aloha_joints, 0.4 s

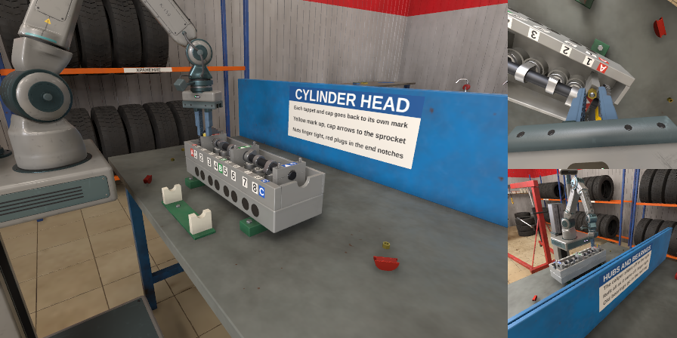R joints -17 19 -27 125 14 37 129, 451 -45 964, 1 0 -100, -52 85 0, 19. Torso joints 544. Base. Camera 78 -841 1156, 54 77 -34, 82 -57 -1
[-0.289, 0.338, -0.463, 2.189, 0.249, 0.654, 2.245, 0.17, 0.544, 0.000, 0.000, 0.000]

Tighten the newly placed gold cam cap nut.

[-0.108, 0.305, -0.262, 2.180, 0.139, 0.666, 1.408, 0.17, 0.544, 0.000, 0.000, 0.000]
